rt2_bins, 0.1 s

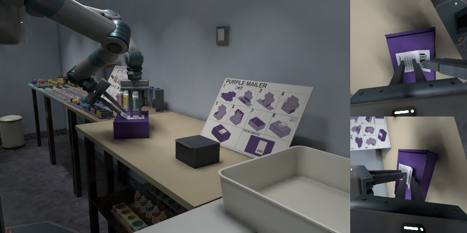R 498 52 105, 73 -17 -67, -65 15 -74, 14. L 563 37 89, 0 0 -100, -97 22 0, 28. Base. Camera 312 -1297 386, 31 92 -22, 95 -32 0

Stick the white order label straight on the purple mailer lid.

0 120 123 135 128 129 128 227 128 128 128 128 128 128 199 128 128 128
